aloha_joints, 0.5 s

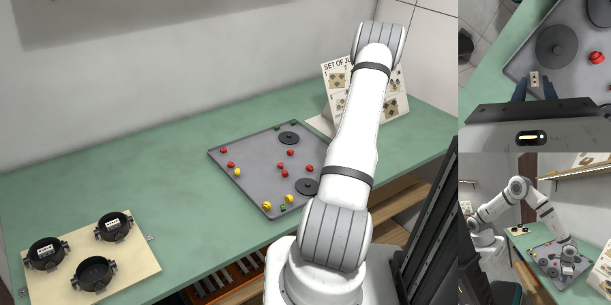R joints 105 53 90 0 37 -12, -91 -578 35, 0 0 -100, 100 -4 0, 31. Torso joints 545. Base. Camera 189 457 824, 9 -79 -60, -99 -12 0
[1.826, 0.919, 1.566, 0.001, 0.652, -0.218, 0.29, 0.545, 0.000, 0.000, 0.000]

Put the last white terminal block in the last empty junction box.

[1.827, 0.942, 1.561, 0.002, 0.634, -0.219, 0.00, 0.545, 0.000, 0.000, 0.000]
